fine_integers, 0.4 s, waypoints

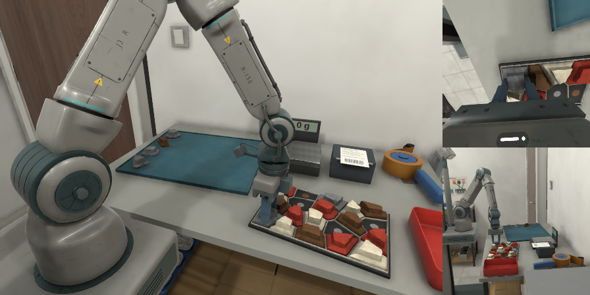R 338 -284 34, 0 0 -100, 99 -16 0, 34. Base. Camera -179 -363 455, 84 33 -43, 36 -93 -1
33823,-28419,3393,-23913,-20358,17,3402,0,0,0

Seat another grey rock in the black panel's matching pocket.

33829,-28463,3159,-23926,-20350,12,27,19,2,2
